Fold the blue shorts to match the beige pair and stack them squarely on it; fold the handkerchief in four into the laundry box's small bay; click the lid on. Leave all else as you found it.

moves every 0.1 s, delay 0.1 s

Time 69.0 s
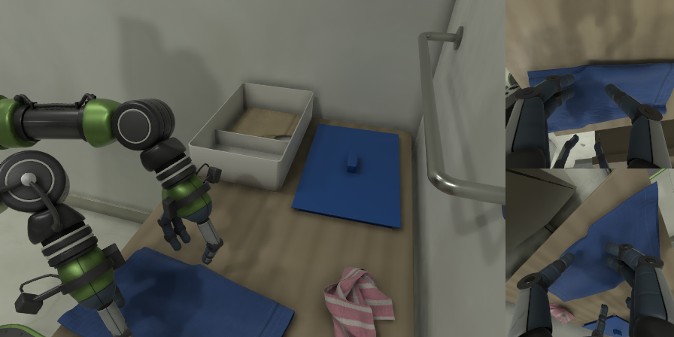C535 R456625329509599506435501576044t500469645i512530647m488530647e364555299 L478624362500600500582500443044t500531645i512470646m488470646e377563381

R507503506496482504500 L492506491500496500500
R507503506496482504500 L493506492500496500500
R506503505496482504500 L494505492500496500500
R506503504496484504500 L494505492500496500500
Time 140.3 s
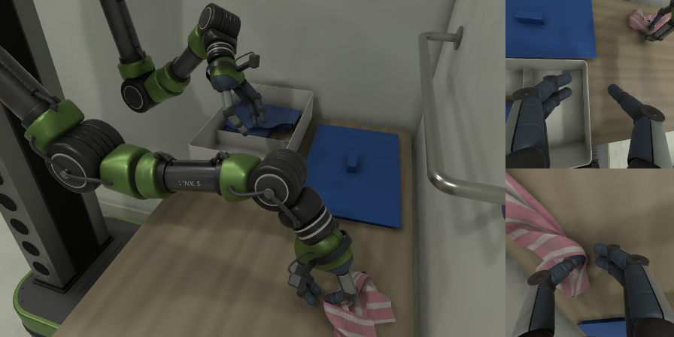C535 R534636347508600497415508552013t500484645i512513647m488514646e432589384 L502600432546582465459485410053t500535646i512466647m488466647e423611499

R503499498500499500500t500504500i500495500m500495500
Rt500505500i500495500m500494500
Rt500505500i500495500m500494500
Rt500505500i500495500m500494500
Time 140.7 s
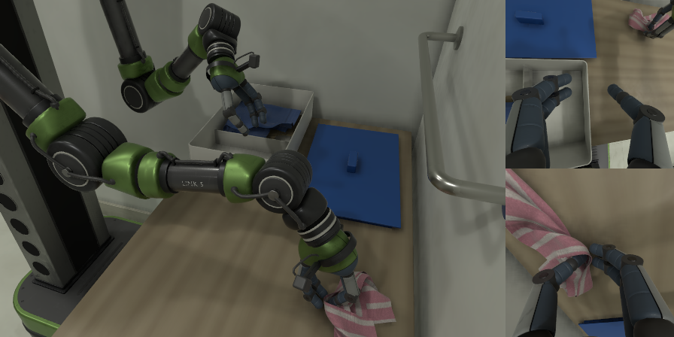C535 R535636347508600498415508551002t500489646i512507647m488508647e433588383 L502600432546582465459485410053t500535646i512466647m488466647e423611499

Rt500505500i500495500m500494500
Rt500505500i500494500m500494500
Rt500506500
Rt500507499
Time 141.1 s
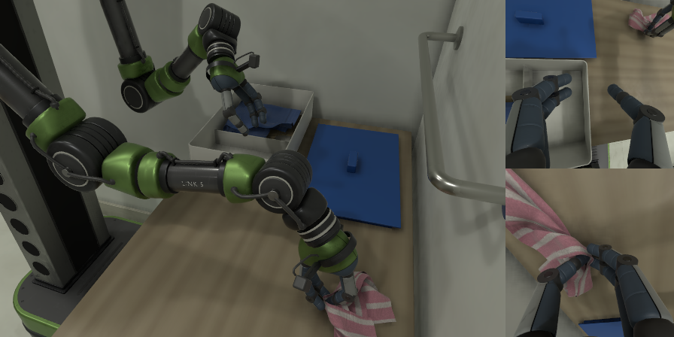C535 R535636347508600498415508551000t500492647i512504648m488504648e433588383 L502600432546582465459485410053t500535646i512466647m488466647e423611499

Rt500515493i500487494m500487494
Rt500528483i500476487m500476487
Rt500536473i500469480m500469480
hold
Rt500534475
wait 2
R499496501
R498492501500500499500
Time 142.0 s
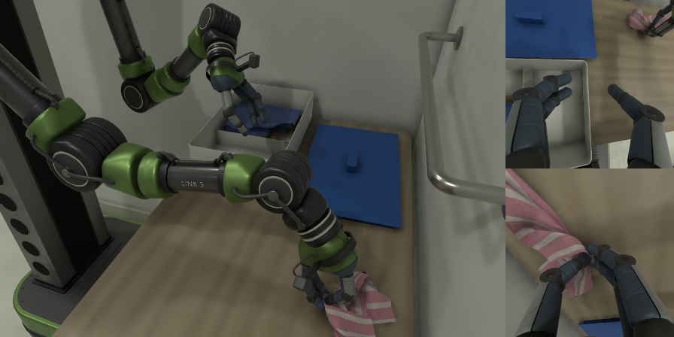C535 R535636347508600498415508551000t500495646i512503648m488503648e433588383 L502600432546582465459485410053t500535646i512466647m488466647e423611499

R497487501
R496484501
R496481501
R495480502
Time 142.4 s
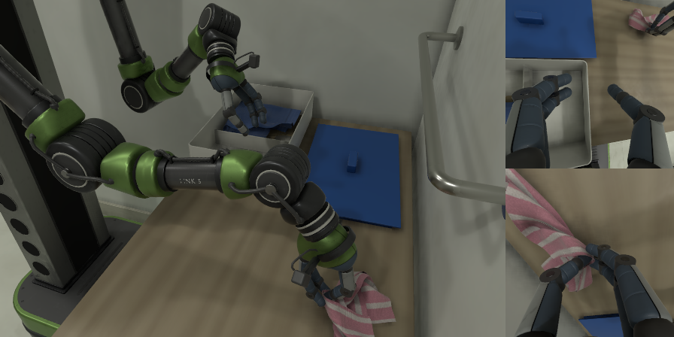C535 R534632347509600498415509551000t500495646i512503648m488503648e432589383 L502600432546582465459485410053t500535646i512466647m488466647e423611499

R494478503499501499500
R492478503
R491476504
R490475504500500499500
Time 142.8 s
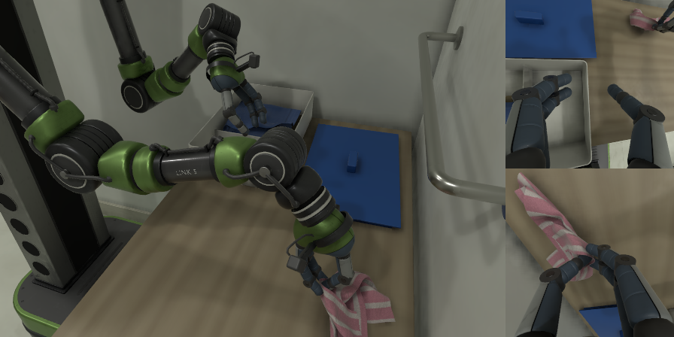C535 R532625348510599497415510552000t500495646i512503648m488503648e431590384 L502600432546582465459485410053t500535646i512466647m488466647e423611499

R487475505500500499500
R484475505
R481474506500501499500
R479473507
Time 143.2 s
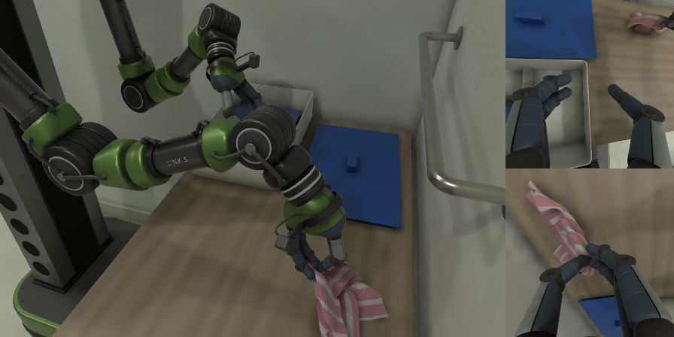C535 R528616349511599497415511552000t500495646i512503648m488503648e428592385 L502600432546582465459485410053t500535646i512466647m488466647e423611499

R476475508500501499500
R475477508
R474480508499501499500
R474483508
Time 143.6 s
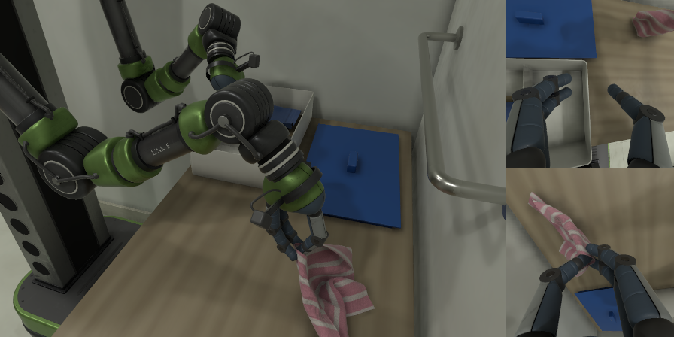C535 R520608352513599496416513553000t500495646i512503648m488503648e424595386 L502600433546582465459485410053t500535646i512466647m488466647e423611499

R474485508500501499500
R474486509500501499500
R474487508500501499500
R474489509500501499500
